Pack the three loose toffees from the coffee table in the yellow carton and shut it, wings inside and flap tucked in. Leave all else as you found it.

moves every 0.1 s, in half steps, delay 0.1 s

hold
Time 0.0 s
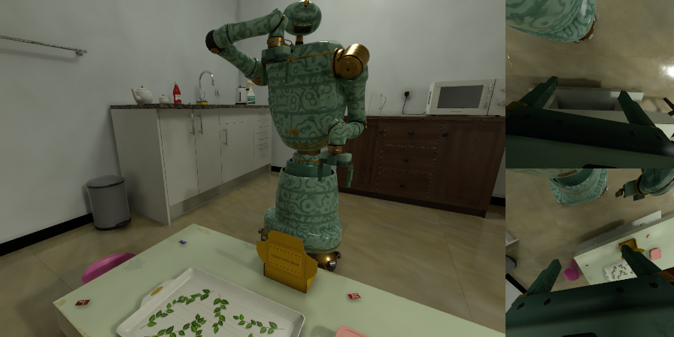C515 R521478495500600500573500432110e458429530 L581577477499600500574501432110e626522534

Le510500494
Le522500482
hold
hold
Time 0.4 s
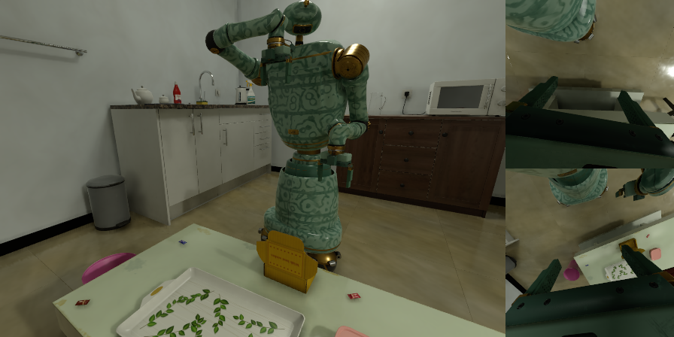C515 R521478494500600500573500432110e458429530 L581577477499600500574501432110e628522532

hold
hold
B502500502
B504500504
B507500507
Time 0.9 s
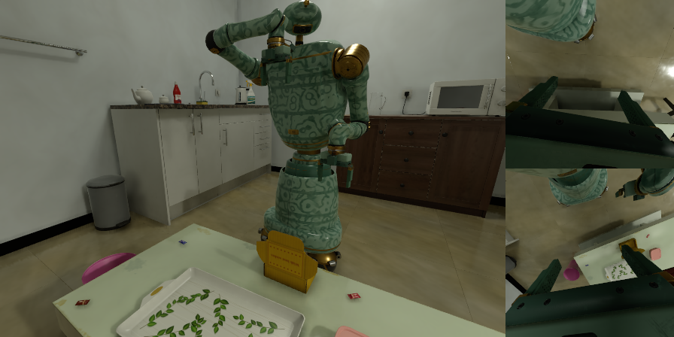C515 R521478494500600500574500432110e458429529 L581577476499600500574501433110e628522532

B511499510
B514499513
B517499515
R502498500 B519499518
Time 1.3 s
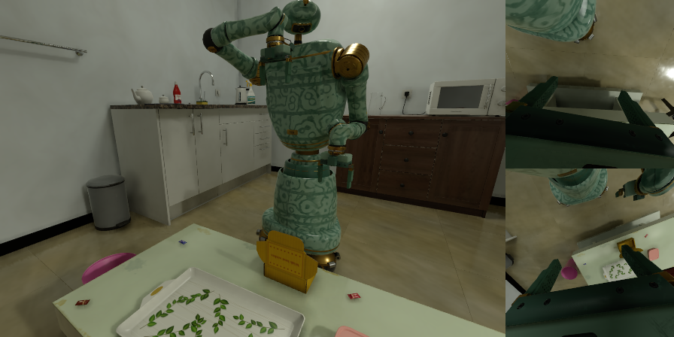C515 R519478489500600500576500435110e455429520 L580577473499600500576501435110e625522530

B522499521
B524499522
B526499524
B527499526
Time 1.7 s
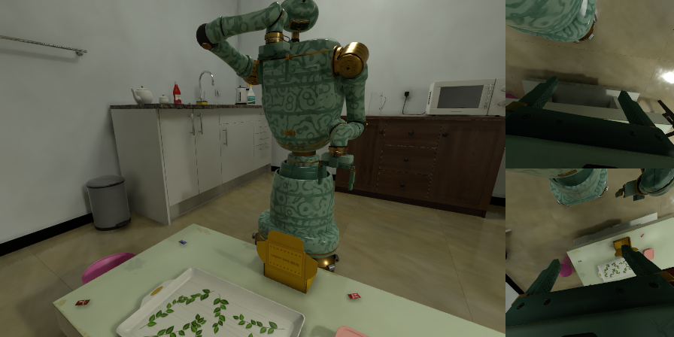C515 R518478478500600500580500440110e451429505 L579577466499600500580501440110e620522526

B528499527
B530499527
B530499528
B530499528
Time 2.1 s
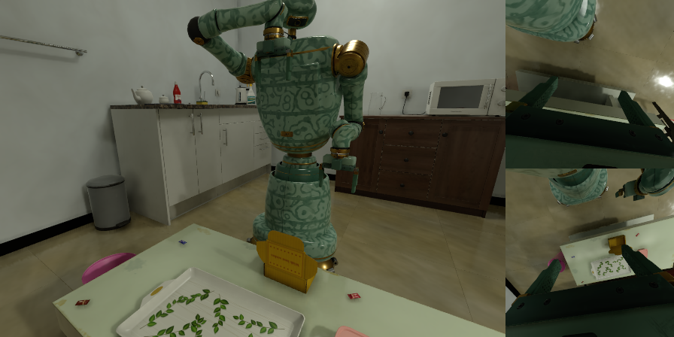C515 R516477464500600500584500446110e448429485 L578577458499600500585501447110e614522520

B530499528
B530499528
B529499527
B528499525
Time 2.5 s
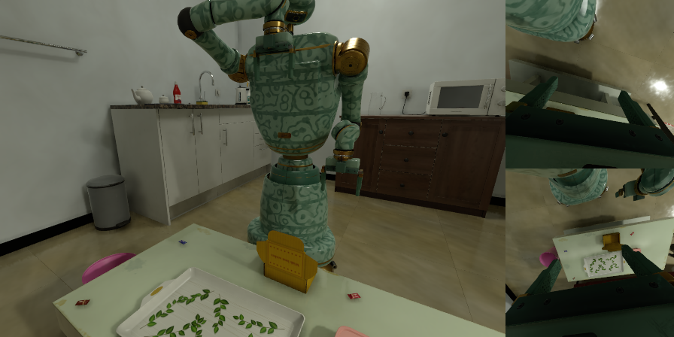C515 R516478450500600500589500454110e446429465 L579577449499600500589501454110e608522514

B526499524
B524499523
B522499521
B520500518
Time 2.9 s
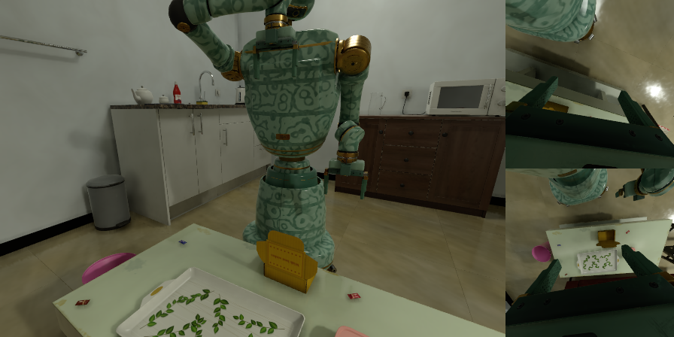C515 R516478438500600500592500460110e446429449 L579577441499600500592501461110e604522509

B518500516
B515499514
B511499511
B508500508
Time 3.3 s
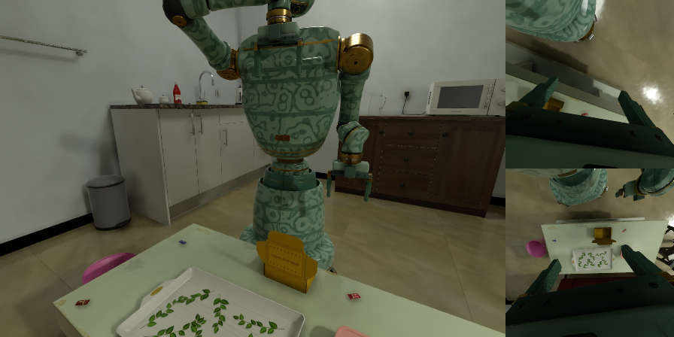C515 R517478430500600500594500465110e446429438 L580577436499600500594501465110e602522505

B505500505
hold
hold
hold
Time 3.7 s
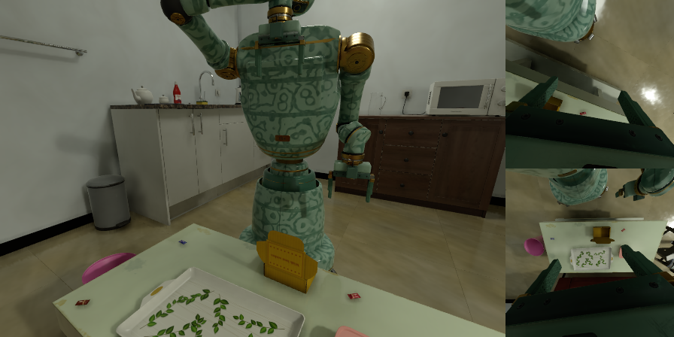C515 R518478428500600500594500466110e446429436 L580577435499600500594501466110e602522505

hold
hold
hold
hold
L495498495500502502500
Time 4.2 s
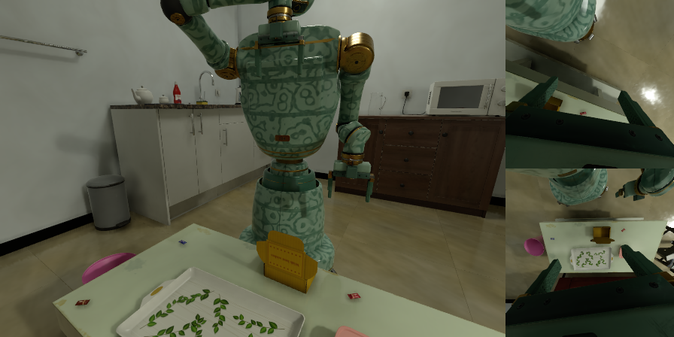C515 R518477428500600500594500466110e446429437 L580577435499600500594501466110e602522505

L481496484497506505500
L462492469492512510500e508512475
L442488456488518516500e515518460
L424480444485524519500e516524446
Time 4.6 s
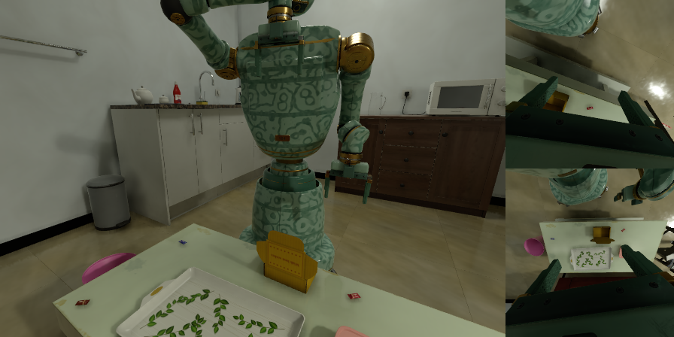C515 R518477428500600500594500466110e446429437 L572576429492600495591506458110e603524499

L410472437483530523500e519526433
L398464434480536526500e522526419
L391454437478542526500e523524405
L389448445478546526500e526518391
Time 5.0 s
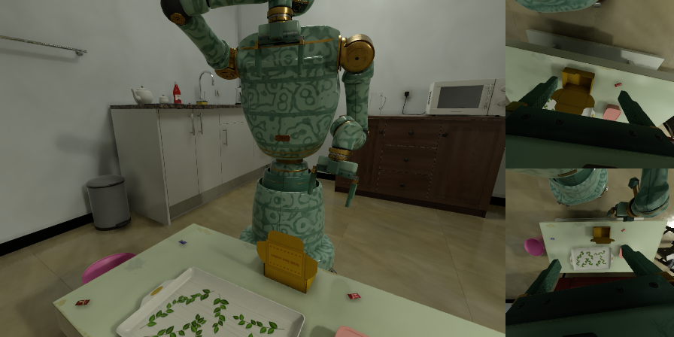C515 R518478428500600500594500466110e446429437 L551568415472595486575512435110e607530482

L393444456478550524500e528508381
L401444466479552520500e531496372
L417450475482554515500e532482366
L438460484484554509500e534468366
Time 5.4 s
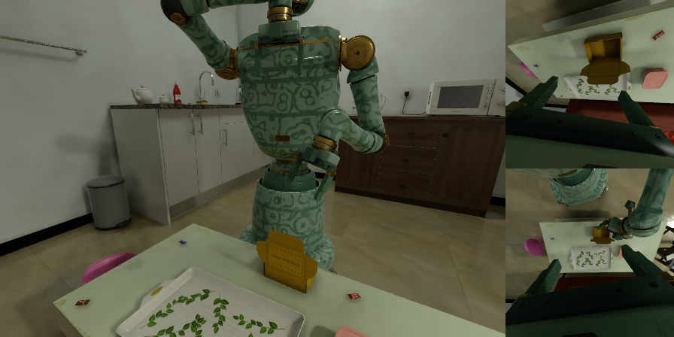C515 R518477428500600500594500466110e446429437 L530557408454588487543509410110e612530454

L460468487487550503500e537454371
L485478484490544498500e538438375
L509486479492538492500e542424384
L531494472494532489500e543414399
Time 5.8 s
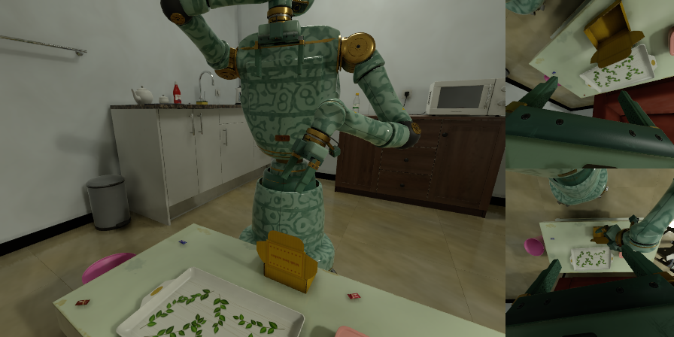C515 R518478428500600500594500466110e446429437 L526552404453588495511500401110e620517427

L549496462497524485500e544406413
L565494455500514484500e544402430
L574492451502506484500e545402446
L579488448502498484500e543406462
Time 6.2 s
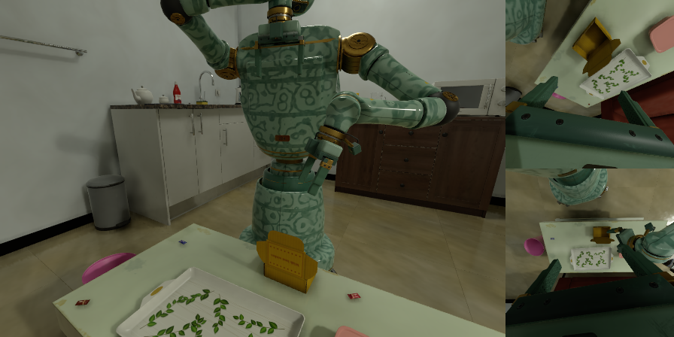C515 R518478428500600500594500466110e446429436 L539552395463593499499498400110e629497412

L579484448501494486500e540414476
L579482450502490490500e539422490
L574480455504488493500e537432500
L566480461501486494500e532442505
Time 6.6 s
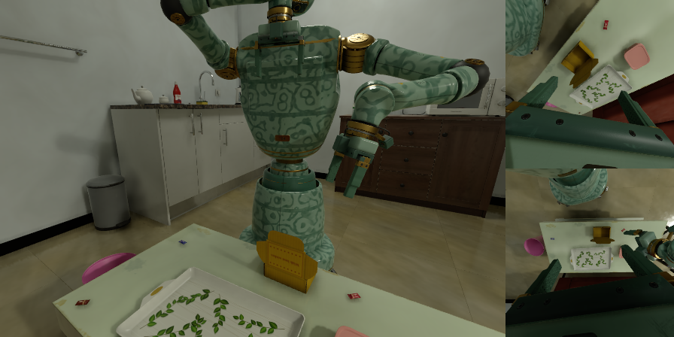C515 R518477428500600500594500466110e446429437 L556548384471596498506499400110e638480409

L556482469501486496500e527454508
L546482475500488498500e523464509
L535486481502490500500e520474511
L523490489502492500500e511482507
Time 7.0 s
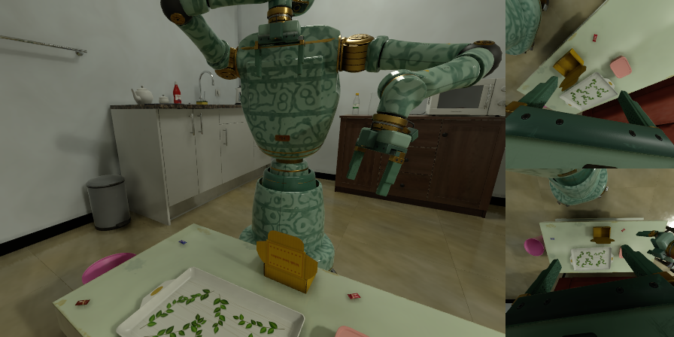C515 R518478428500600500594500466110e446429437 L566545378472596496515500401110e643471411

L513494495
hold
hold
hold
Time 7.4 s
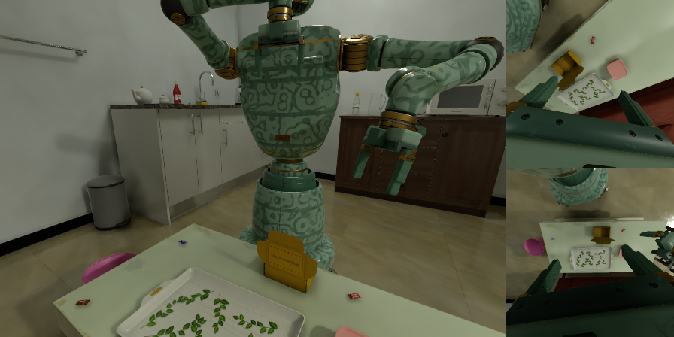C515 R518478428500600500594500466110e446429437 L568544377473596496517500401110e644470412

hold
hold
L500498502
hold
L500498502
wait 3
R500508500e498502500 L500508500e500514500
R500522500e497508497 L500522502e502532498
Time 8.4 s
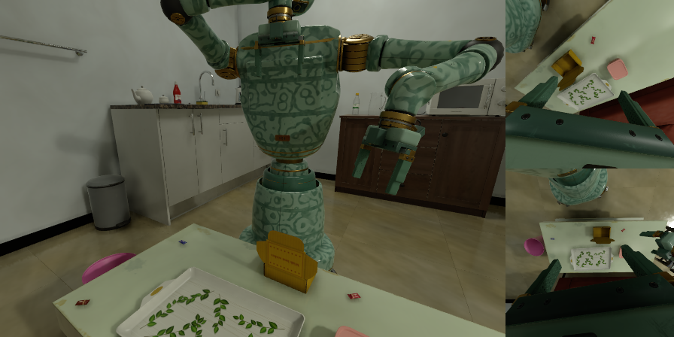C515 R518478428500600500594500466110e446429437 L567544377473596496517500401110e644471412

R498534498502500500500e496520491 L500534502e503546497
R498542498e497532487 L500544498500500498500e503554497
R500550500e495536485 L500552500e501556496
R500550502e496538483 L500550502e501552496
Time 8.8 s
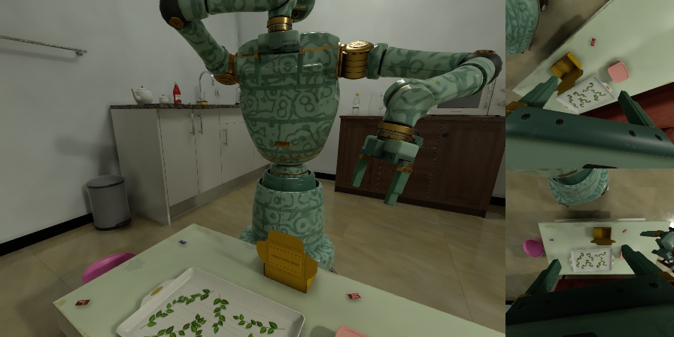C515 R518486428500600501594500466110e446435434 L567553377473596496517501401110e644482411

R500542500e498536483 L500542500e503546497
R500536500500500498500e497532485 L500536500e503540495
R500536502e498534483 L502538502e503540495
R500538502e500538482 L500538500e503542495
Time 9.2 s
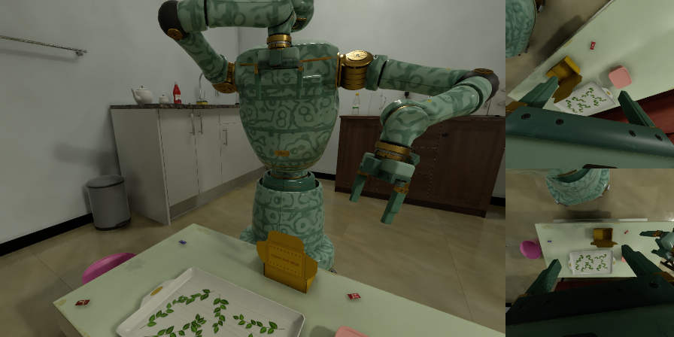C515 R517496428501600501594499466110e445443430 L568563377474596496517501401110e645492410

R500540502e500538480 L500540500e503542495
R500540502e500538482 L500538500e503542495
R500538502e502536482 L500538502e503540495
R500540500502500500500e500538480 L500538502e503540495
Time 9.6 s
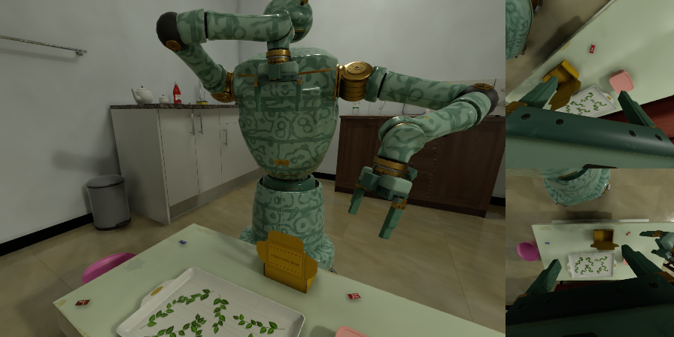C515 R517505428501600501594499466110e445451426 L568572377474596496517501401110e646501409

R499544496504500501500e499548477 L500536502e503540495
R496546491504500499500e493554476 L500536500e503538495
R496548489507500497500e491556475 L500536500e503538497
R496542491507500497500e491552477 L500530500e505534497
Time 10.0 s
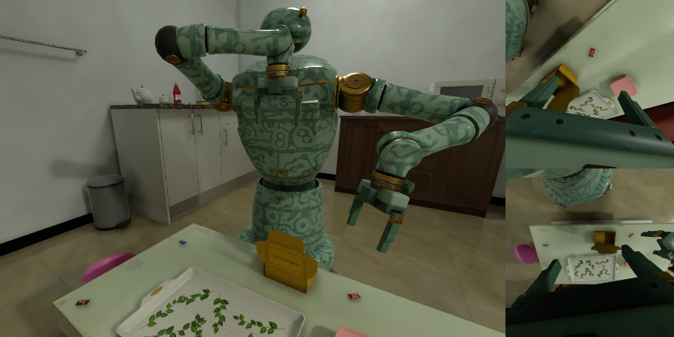C515 R517515426502600504594500466110e444463421 L567580377474596496517501401110e646510407

R497528493e494542480 L500518500500500502500e507528497
R498512498 Le504514499
R500502502500500500500
R501498504 L500498502498500500500
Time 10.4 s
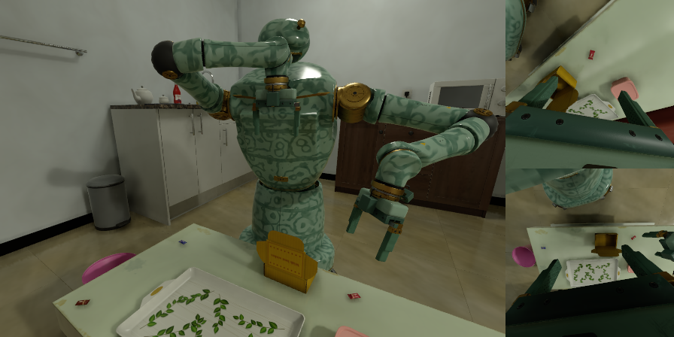C515 R516520425502600506594500466110e443468418 L567583377473596496517501401110e647513407

hold
hold
R468524487500514502460 L500544502500500500460
R434548473498526502460 L497588503500502500460
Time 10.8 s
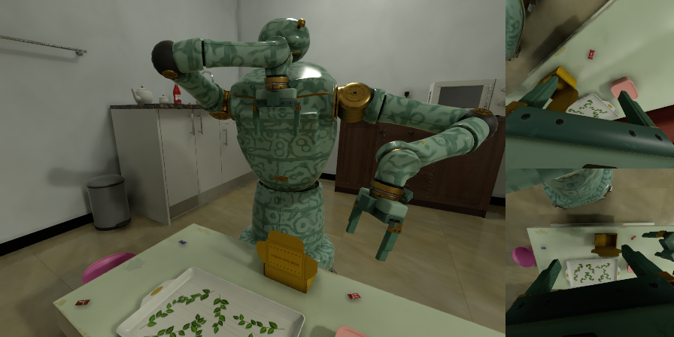C515 R516521425502600506594500465110e441469419 L567584377473596495517500401109e647515407

R419560468498530502460 L495608503500504500460
R421558470497532503465 L497606503500502500472
R423556471497532503500 L499606506500502500500
R421556470497532503500 L497602505
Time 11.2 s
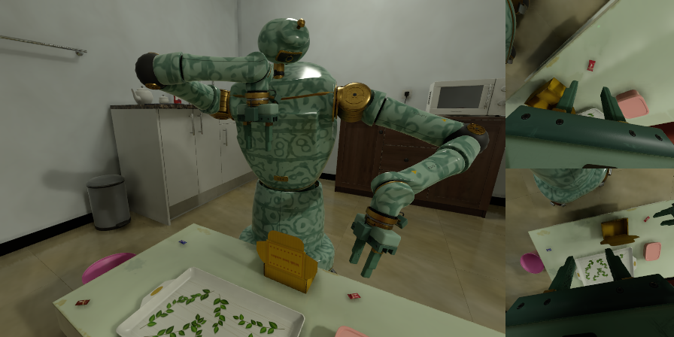C515 R499534418502600504583501444042e424477425 L567607378473596497515501401042e642528407

R421556470495530503500 L493578503
R423556471495530503500 L492550500
R422558472497534503500 L494528501
R423562477497534505500 L498514502500502500460
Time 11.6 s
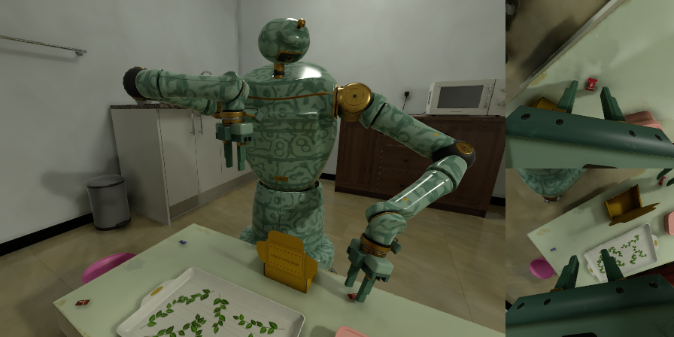C515 R481547411501600502567501426042e411485434 L565622378472596497514501401042e637536408

R426562484495534505500 L500506500500502500460
R428564490495536503500 L498498500498498500476
R431566497497536503500 L491466504498494500500
R435564506497536505500 L481430512500490500500
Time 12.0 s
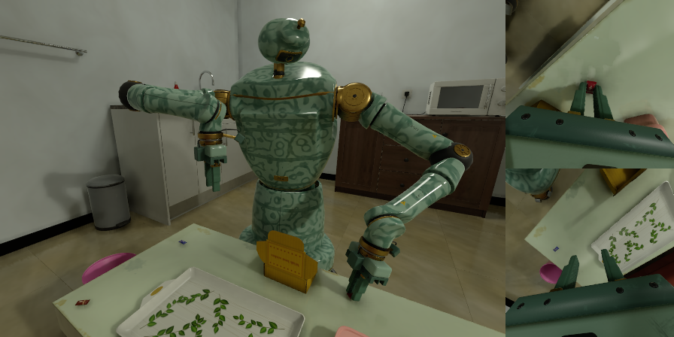C515 R465561408498600500545501411042e403493444 L564622378473596496515500401015e638535407

R441562516497536505500 L464424523500480498500
R446564523499534506500 L448438531500470498500
R449566528499534504500 L439450536500464498500
R453564535499536504500 L436456539500462498500
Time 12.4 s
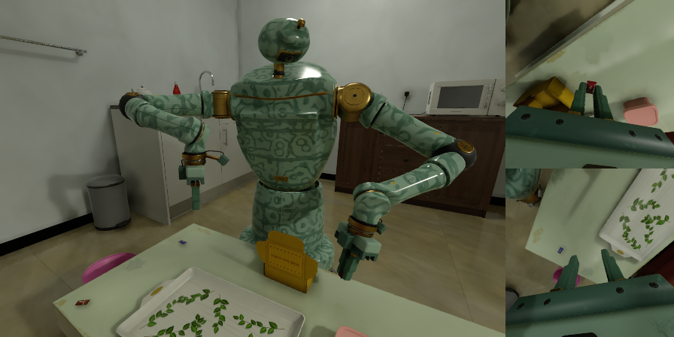C515 R452576412495600500520501402042e397501453 L556608384475596492532500405015e636536406

R459564544501536506500 L436464541501462496500
R464564551501536506500 L438474539503462497500
R467564556499534504500 L438488539502464498500
R469564559499534504500 L438500539502464498500
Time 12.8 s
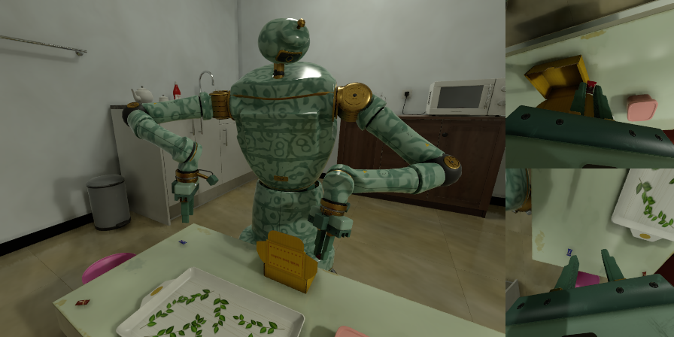C515 R443590422491600502492501400042e394509463 L542601392480597487557500418015e623547404

R469564559499536504500 L438512541502462498500
R469564559501536504500 L439520542500462498500
R468564561501536504500 L439524542500462498500
R469560557499532506500 L444524539502466498500e425544524
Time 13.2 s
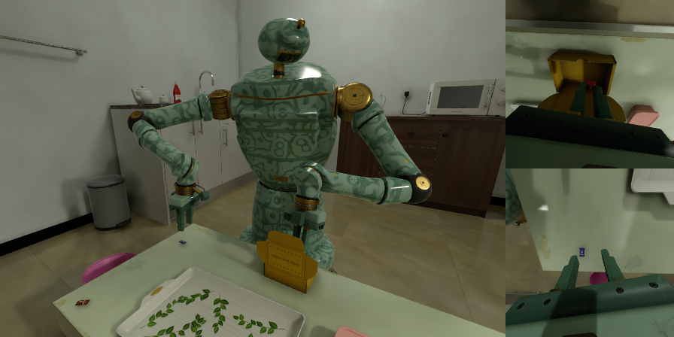C515 R436605435489599505466501406042e393515473 L529604401486598483578500437015e605560408

R482536535499520504500 L464514525502480500500e454522512
R495510511
hold
L502498500500500500500
